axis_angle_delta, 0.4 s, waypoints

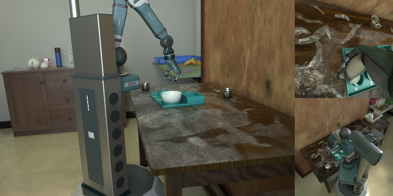R 333 -163 76, 4 52 -86, 17 -85 -50, 6, tips 15 16 124, 20 37 110, 5 37 99. Base. Camera -892 -1047 315, 73 64 -22, 65 -76 -5

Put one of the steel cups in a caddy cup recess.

position: 0.0 14.3 0.1; rotation: 0.15 0.32 0.94 26.0; gripper: 0.7; thumb: 0.0 0.0 0.0; index: 0.0 0.0 0.0; middle: 0.0 0.2 0.8
base: 0.0 0.0 0.0
